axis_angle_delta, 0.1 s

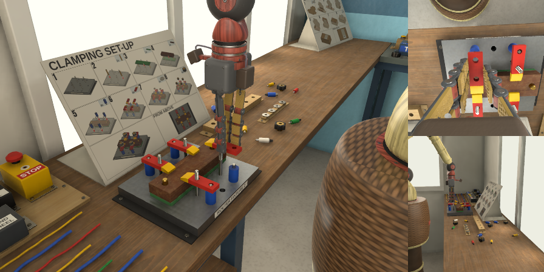R 370 157 120, 0 0 -100, -10 99 0, 23. Base. Camera 7 630 460, 59 -65 -49, -75 -67 -1

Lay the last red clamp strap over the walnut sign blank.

position: 0.0 -0.1 -0.4; rotation: 0.91 0.40 0.02 0.2; gripper: 1.2
base: 0.0 0.0 0.0
